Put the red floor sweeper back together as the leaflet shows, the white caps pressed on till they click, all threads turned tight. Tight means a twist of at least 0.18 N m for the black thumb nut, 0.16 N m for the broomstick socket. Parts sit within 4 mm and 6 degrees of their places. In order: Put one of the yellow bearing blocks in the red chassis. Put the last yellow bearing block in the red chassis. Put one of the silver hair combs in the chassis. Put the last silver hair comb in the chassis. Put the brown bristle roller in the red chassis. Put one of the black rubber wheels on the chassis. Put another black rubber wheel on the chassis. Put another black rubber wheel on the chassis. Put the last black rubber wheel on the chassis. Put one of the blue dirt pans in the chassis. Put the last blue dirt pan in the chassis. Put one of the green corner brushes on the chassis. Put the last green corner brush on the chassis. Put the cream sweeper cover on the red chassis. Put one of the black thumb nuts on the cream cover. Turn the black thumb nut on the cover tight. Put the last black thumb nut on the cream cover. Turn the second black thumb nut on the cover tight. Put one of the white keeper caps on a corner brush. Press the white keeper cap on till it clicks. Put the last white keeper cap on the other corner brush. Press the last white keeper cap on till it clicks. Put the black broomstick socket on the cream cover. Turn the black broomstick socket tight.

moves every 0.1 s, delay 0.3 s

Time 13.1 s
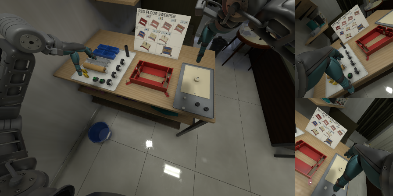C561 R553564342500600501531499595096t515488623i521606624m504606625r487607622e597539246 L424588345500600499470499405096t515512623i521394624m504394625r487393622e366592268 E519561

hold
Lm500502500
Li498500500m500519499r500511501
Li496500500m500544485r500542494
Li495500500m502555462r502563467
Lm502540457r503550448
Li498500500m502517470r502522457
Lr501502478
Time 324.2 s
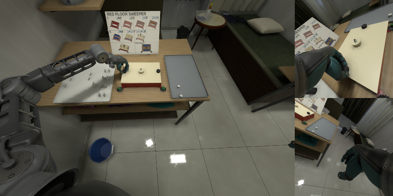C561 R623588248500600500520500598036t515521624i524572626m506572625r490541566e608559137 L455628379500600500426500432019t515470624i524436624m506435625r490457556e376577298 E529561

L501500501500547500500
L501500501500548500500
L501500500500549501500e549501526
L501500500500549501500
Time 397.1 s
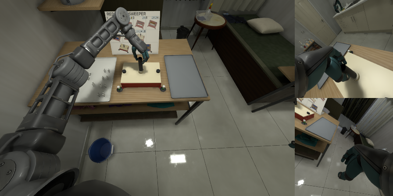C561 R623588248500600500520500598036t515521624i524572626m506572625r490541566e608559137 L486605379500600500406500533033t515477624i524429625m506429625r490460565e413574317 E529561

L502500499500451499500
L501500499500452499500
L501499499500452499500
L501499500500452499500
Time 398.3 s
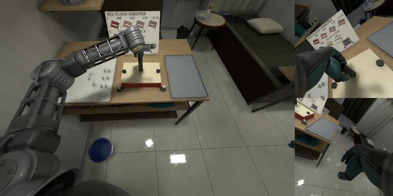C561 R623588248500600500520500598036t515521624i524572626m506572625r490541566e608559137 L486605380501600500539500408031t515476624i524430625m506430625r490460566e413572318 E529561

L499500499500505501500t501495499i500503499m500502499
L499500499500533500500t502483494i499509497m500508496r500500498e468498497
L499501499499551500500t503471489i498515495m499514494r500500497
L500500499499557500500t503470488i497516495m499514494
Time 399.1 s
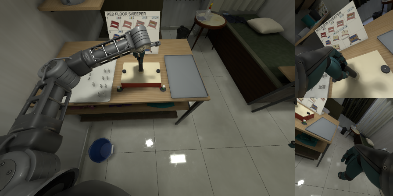C561 R623588248500600500520500598036t515521624i524572626m506572625r490541566e608559137 L486605379499600500512500401019t516470624i524435625m505436624r490460563e404572315 E529561

L501499499500550499500t501476491i497515495
L501499499500548499500t501478491i497514495m500511495r500499497
L501499499500548499500t501479493i498512496m500511496
L501499500499549500500t501480493m500510496
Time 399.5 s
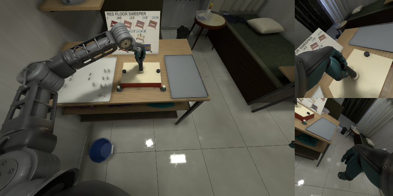C561 R623588248500600500520500598036t515521624i524572626m506572625r490541566e608558137 L485605380499600500439499421019t515469624i525435625m506435625r490459559e395571311 E529561

L501500500499550500500t501479493r500499499
L501500500499552500500
L501500500500553500500
L501499499500547499500t501477492i497512496m500511496r499499499e552489511
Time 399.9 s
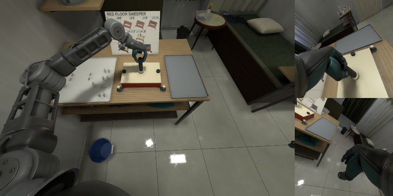C561 R623588248500600500520500598036t515521624i524572626m506572625r490541566e608559137 L485605380499600501402499478020t515470624i524435625m506435625r490458557e402574314 E529561

L501499499500527499500
L500499499500509500500
L500500499500501501500
hold
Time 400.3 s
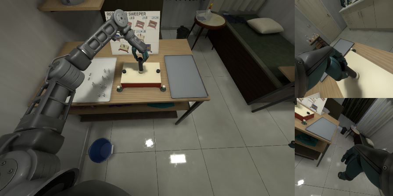C561 R623588248500600500520500598036t515521624i524572626m506572625r490541566e608559137 L486605379501600500410501544020t515471624i524436625m506436625r490457556e420571319 E529561

hold
Lt501485496i499507498m500506498
Lt500497500i500501500m500501500
Lt500502500i500498500m500498500
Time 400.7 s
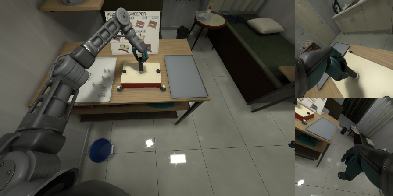C561 R623588248500600500520500598036t515521624i524572626m506572625r490541566e608559137 L486605379500600500412500547020t514471624i523436625m506436625r489457555e421571319 E529561

Lt500503500i500496500m500496500
Lt500504500i500495500m500495500
L500500500t500503500i500497500
Lr500501502
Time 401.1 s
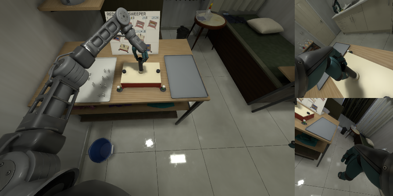C561 R623588248500600500520500598036t515521624i524572626m506572625r490541566e608559137 L486605379500600500412500547024t514473624i523434625m506434625r489457555e421571319 E529561

Lt501501500r500501505
L500500500500492500500i500499500
L500500500500472500500r501501505
L499500500500455500500m500499500r501501505
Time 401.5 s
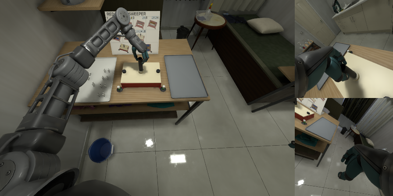C561 R623588248500600500520500598036t515521624i524572626m506572625r490541566e608559137 L486605379500600500412500547031t514477624i523431625m506430625r489458557e421571319 E529561

L498500499500448499500r500501505e446502486
L500500499500449499500r500501503
L501500499500451499500
L502499499500453499500
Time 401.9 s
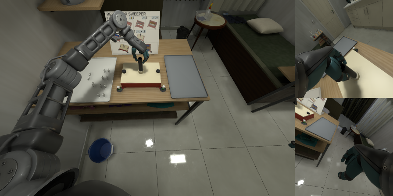C561 R623588248500600500520500598036t515521624i524572626m506572625r490541566e608559137 L485605379499600500400499505032t515477624i523430625m506429625r490459564e404573315 E529561

L501499499500454499500
L501500499500453499500
L500500500500451499500
L501500500500448500500
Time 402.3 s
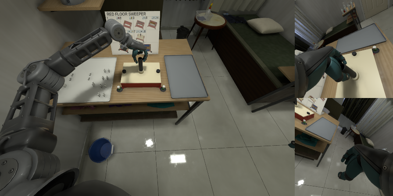C561 R623588248500600500520500598036t515521624i524572626m506572625r490541566e608559137 L486605379499600500420500440033t515477624i523430625m506429625r490460566e395571312 E529561

L500500501500444500500
L501500501500442500500
L500500502500442500500t500495500i500504500m500505500
L500500501499442500500e554498512
